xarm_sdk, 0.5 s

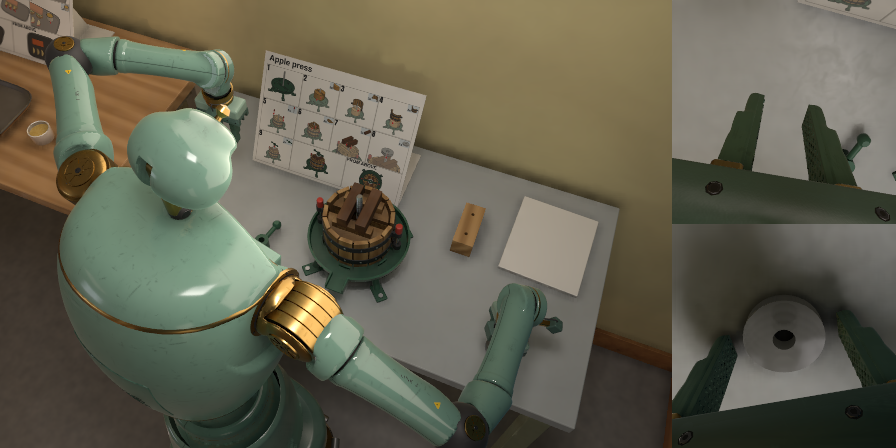R 401 -510 775, 1 0 -100, -74 -67 0, 78. L 438 270 940, 0 0 -100, 21 -98 0, 31. Base. Camera -188 -516 2015, 44 33 -84, 58 -82 -2
right.set_servo_cartesian([401.1, -509.7, 774.8, -179.8, -0.3, -47.8])
right.set_gripper_position(601)
left.set_servo_cartesian([437.8, 270.4, 940.0, -180.0, 0.1, 12.2])
left.set_gripper_position(240)
base.move(0.0, 0.0, 0.0)

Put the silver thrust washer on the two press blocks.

right.set_servo_cartesian([401.6, -510.1, 774.1, -179.8, -0.3, -47.8])
right.set_gripper_position(291)
left.set_servo_cartesian([439.5, 275.6, 938.2, -179.8, 0.2, 12.1])
